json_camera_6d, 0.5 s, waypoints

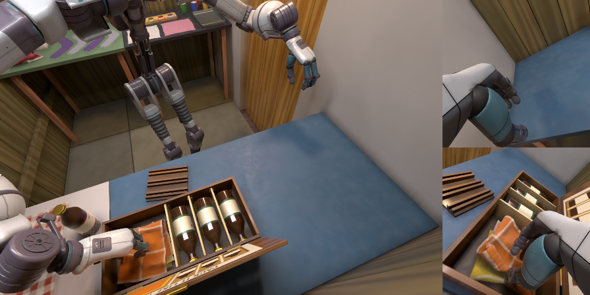R -276 309 598, -2 63 77, 94 -25 23, 25, tips 21 35 153, 30 81 154, 6 81 154. L 323 -271 840, 17 71 68, -56 -50 66, 46, tips 21 -25 153, 30 -91 155, 6 -91 154. Base. Camera 717, -6 -61 -79
{"right": {"position": [-0.276, 0.309, 0.598], "rotation": [-0.344, -0.731, 0.589, 0.939, -0.254, 0.234], "gripper": 0.025, "thumb": [0.021, 0.035, 0.153], "index": [0.030, 0.081, 0.154], "middle": [0.006, 0.081, 0.154]}, "left": {"position": [0.323, -0.271, 0.840], "rotation": [-0.815, 0.489, -0.313, -0.555, -0.501, 0.664], "gripper": 0.046, "thumb": [0.021, -0.025, 0.153], "index": [0.030, -0.091, 0.155], "middle": [0.006, -0.091, 0.154]}, "base": [0.000, 0.000, 0.000]}

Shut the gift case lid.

{"right": {"position": [-0.242, 0.217, 0.497], "rotation": [0.076, -0.793, 0.604, 0.995, 0.024, -0.094], "gripper": 0.025, "thumb": [0.021, 0.035, 0.153], "index": [0.030, 0.081, 0.154], "middle": [0.006, 0.081, 0.155]}, "left": {"position": [0.323, -0.271, 0.840], "rotation": [-0.815, 0.488, -0.313, -0.555, -0.501, 0.664], "gripper": 0.046, "thumb": [0.021, -0.025, 0.153], "index": [0.030, -0.091, 0.155], "middle": [0.006, -0.091, 0.154]}, "base": [0.000, 0.000, 0.000]}
